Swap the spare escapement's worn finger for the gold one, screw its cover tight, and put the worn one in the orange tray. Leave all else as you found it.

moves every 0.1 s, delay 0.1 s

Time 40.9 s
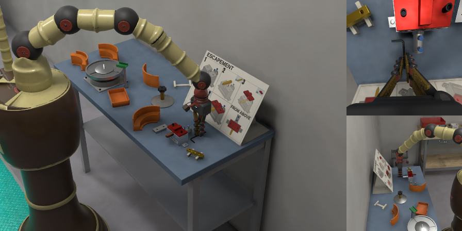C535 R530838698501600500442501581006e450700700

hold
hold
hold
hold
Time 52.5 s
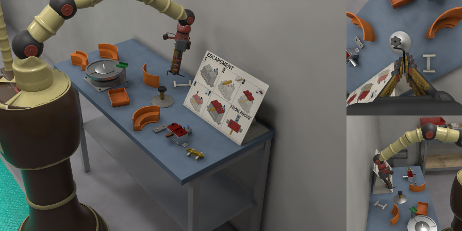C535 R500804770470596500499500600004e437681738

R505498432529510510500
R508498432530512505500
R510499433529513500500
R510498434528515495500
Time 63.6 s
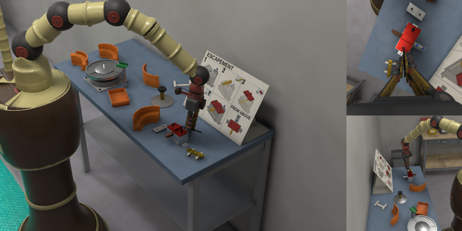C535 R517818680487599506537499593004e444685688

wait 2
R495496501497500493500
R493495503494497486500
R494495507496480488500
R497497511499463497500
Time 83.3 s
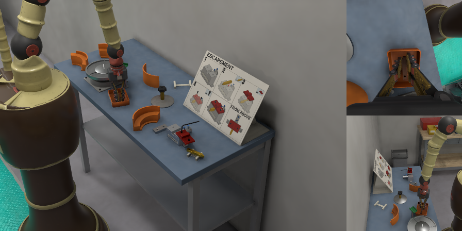C535 R430838767500600500405500470014e407668750

hold
hold
R498494498
R498484498
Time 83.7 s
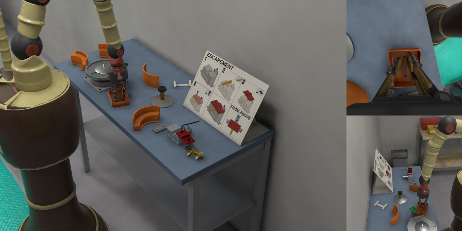C535 R430837767500600500405500470024e407668749

R500469499
R500456499
R504449494500499500516
R511447486500498500500
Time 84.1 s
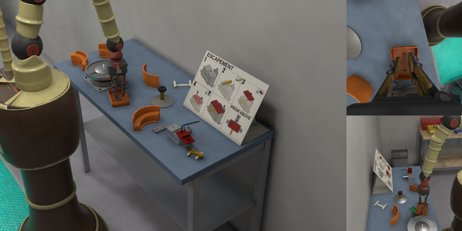C535 R430823767501600500405501470024e399654743

R522458474500496501500
R535478461500494501500
R543494452500492501500
R545499449499491500500
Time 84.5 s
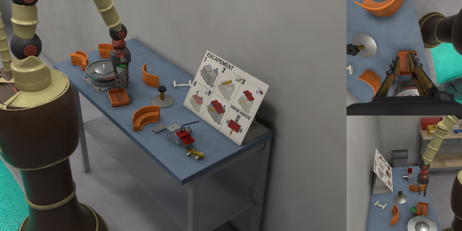C535 R444809752500600501408501462035e400648729

R543500448499492500500
R543499449499492500500
R543499449499491499500
R544499449499491499500
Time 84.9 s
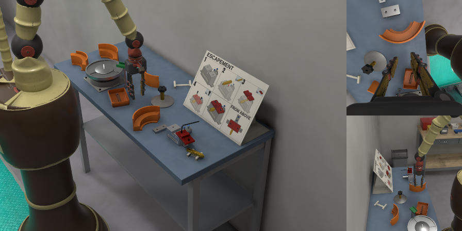C535 R463809731500600501413500450040e410651717

R543499449499492499500
R544499449499492499500
R544500449499491499500
R543500450499491499500
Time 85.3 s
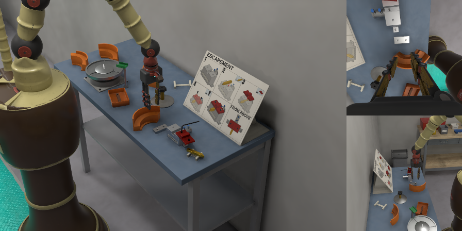C535 R480809712500600501419500441040e420656706

R543499450499492499500
R543499450499492499500
R543499450500491499500
R543499450500491499500
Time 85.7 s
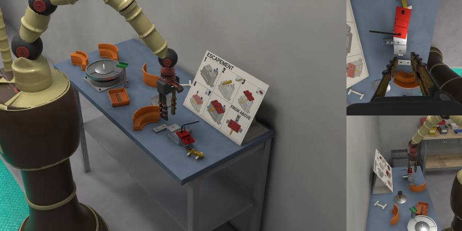C535 R501809688500600501429500430040e429665694

R543499450499492499500
R543499451499492499500
R542500452499491499500
R540501454499492499500
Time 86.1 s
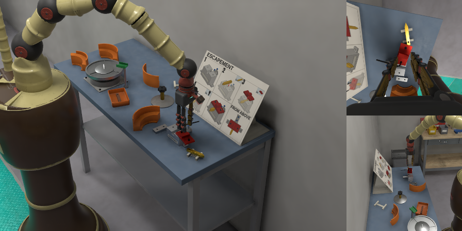C535 R520810666499600501438500422040e438677683

R531509463499494499500
R518522477500496499500
R507528490
R501524498499499498500
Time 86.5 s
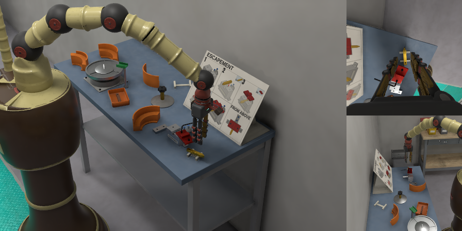C535 R530818655499600501443500418040e445691677

R499514501
hold
R498499500
hold
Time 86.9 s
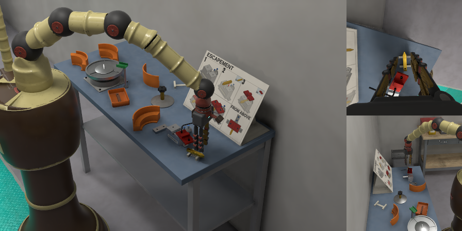C535 R530822655500600500443500418040e445693677

hold
hold
hold
R497498502
hold
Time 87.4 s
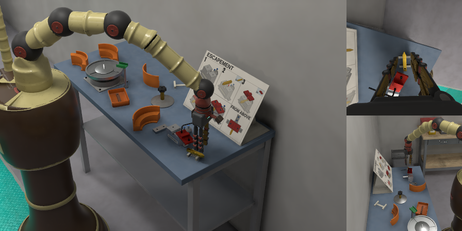C535 R530822655500600500443500418040e445693677

hold
R498497501
hold
hold
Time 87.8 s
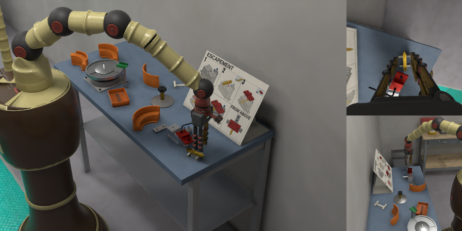C535 R530822655500600500443500418040e445693677

hold
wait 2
R498507500500500500486
R498516500
R498523500500499500500
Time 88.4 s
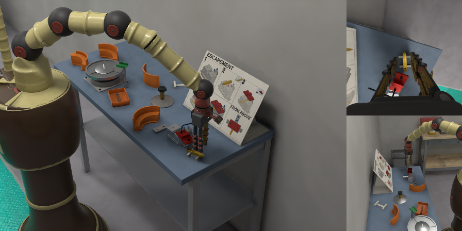C535 R530827655500600500444500417037e446696677

R499522499
R498518500
R497513500
R498506501
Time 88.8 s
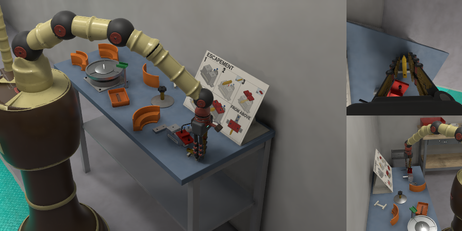C535 R530834655500600500444500417026e448702676

hold
R498500500500500500490
R498500500500500500474
hold
hold
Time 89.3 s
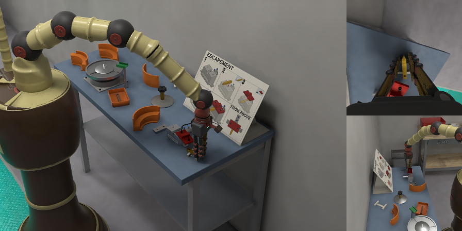C535 R530834655500600500444500417025e448702676

hold
hold
R499499501
hold
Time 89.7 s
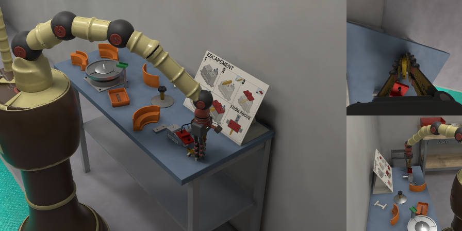C535 R530835655500600500444500417013e448702676

hold
hold
R505493497
R510485493
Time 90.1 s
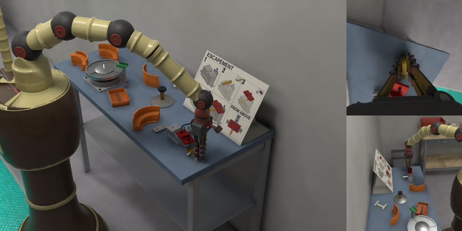C535 R530834655500600500444500417013e448703676

R511472492
R505461495
R496450501500503500500
R488447508500509500500
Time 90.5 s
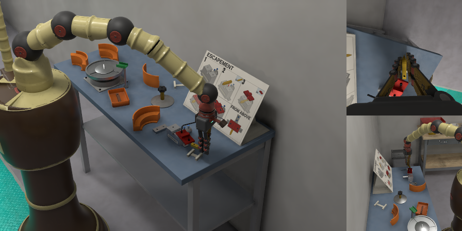C535 R533817653501600500441500419013e446694676

R477461516501526500500
R468480523502544500500
R462493528503553500500
R460496530503554501500
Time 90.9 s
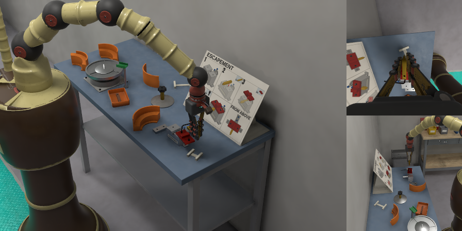C535 R519809663503600502404504471013e437677680

R457497531503554501500
R457497530503554501500
R458498530503554502500
R460500528503552502500
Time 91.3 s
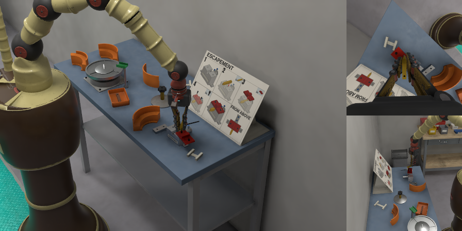C535 R504809674505600503408503540013e428665686

R468506522503543502500
R477512516503531501500
R487522509502517501500
R494528504
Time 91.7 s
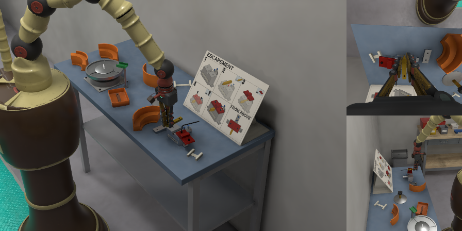C535 R493817682505600504438500578013e426664689

R497526501
R499517500
R497507500
hold
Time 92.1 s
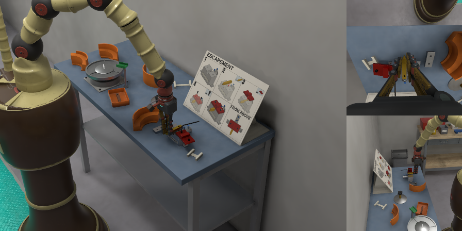C535 R493825682505600504437500578013e430670689

hold
hold
hold
hold
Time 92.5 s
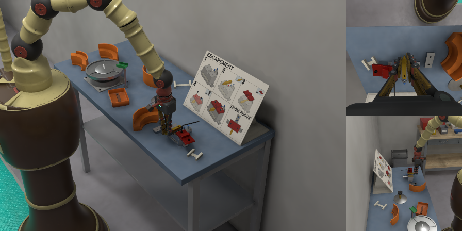C535 R493824682505600504437500578013e430670689

hold
hold
R498500501500499499500
R498501501
R498501501
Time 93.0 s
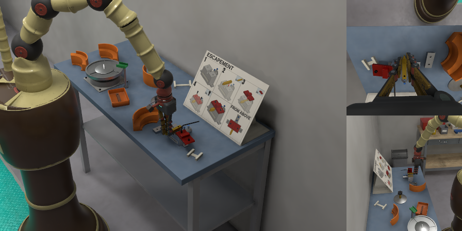C535 R493825682506600504437500577013e430670689

R499500501
R499500500
R499500500
R500500499
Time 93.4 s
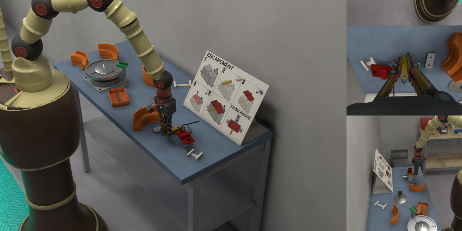C535 R493826682506600505436500577013e430671689

hold
R500500499499500500500
R500498500499500501500
R500497501497500503500
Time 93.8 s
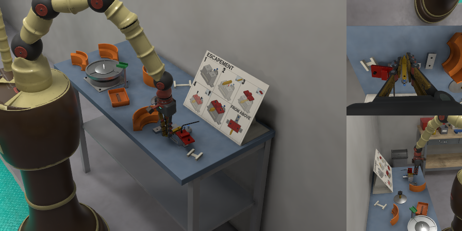C535 R494827682505600504436500577013e431671689

R500497501496500504500
R500498501497500503500
hold
hold
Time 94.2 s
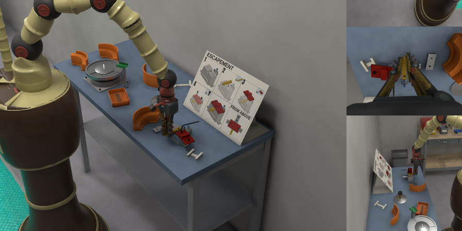C535 R494827682500600500436500577013e432673691

hold
hold
R498500500
R498502500
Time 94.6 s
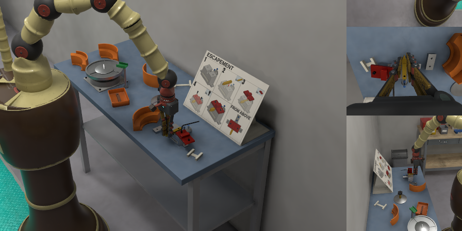C535 R494827682500600500436500577013e432673690

R498502500
R498501500
R498500500
hold
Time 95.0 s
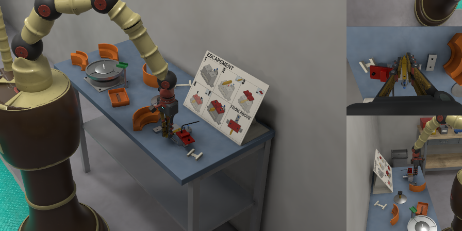C535 R494828682501600500436500577013e433673690

hold
hold
R498498500500501500511
hold
hold
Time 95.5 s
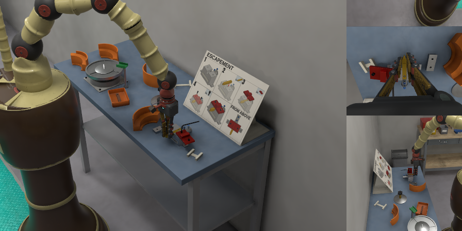C535 R494828682501600500437500578013e433674690

hold
hold
hold
R499492501
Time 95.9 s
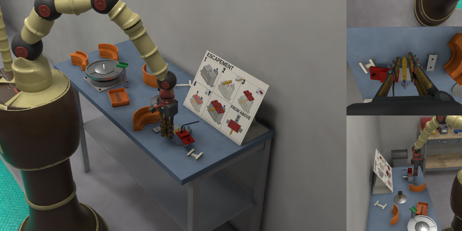C535 R494828682500600500437500578024e433674690

R499482501
R501469499500498500494
R503460497500495500500
R510464493500482500500
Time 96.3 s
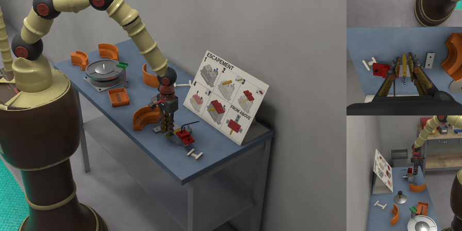C535 R494819682501600500435500576024e428666691

R519479489500463500500
R526493485500450500500
R529499483500446500500
R529499482500446500500
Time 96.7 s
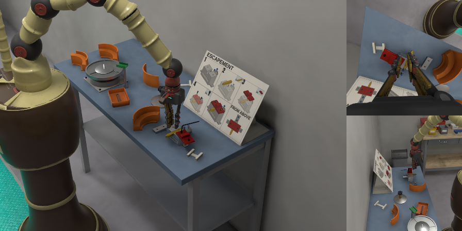C535 R505812675500600500402500520018e432669688

R528498482500446499500
R524500485501453499500
R517507489500464499500
R510513493500477499500
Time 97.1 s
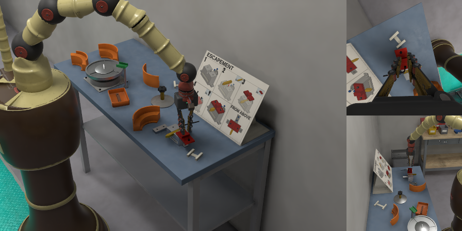C535 R516814669499600501411500453018e437677684

R504516497
R500512500
R498505501
hold
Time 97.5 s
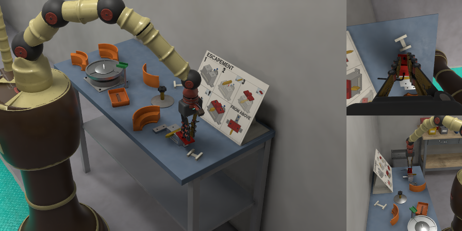C535 R517819668500600501416500446018e440681683

hold
hold
hold
hold
hold
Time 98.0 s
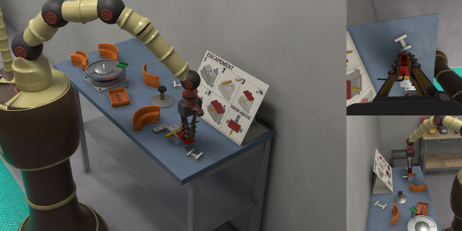C535 R517819668500600501416500446018e439681683

R498503500500499499497
R498508499
R499509499499500500500
R500506499
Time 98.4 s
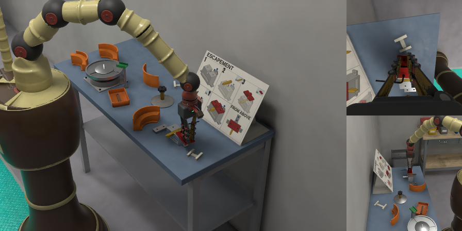C535 R518823668500600500416500446015e440683683

R499503500
hold
hold
R498500501500500500492
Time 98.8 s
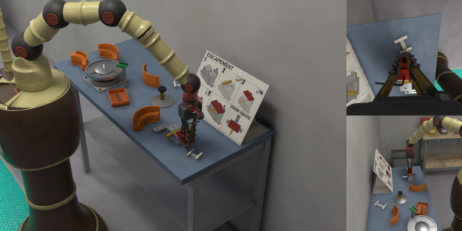C535 R518823667500600500416500446015e441684683

R498500501500500500492
R498500501500500500492
Re505501499
hold
R497500500500500500493
R497499500500500500495
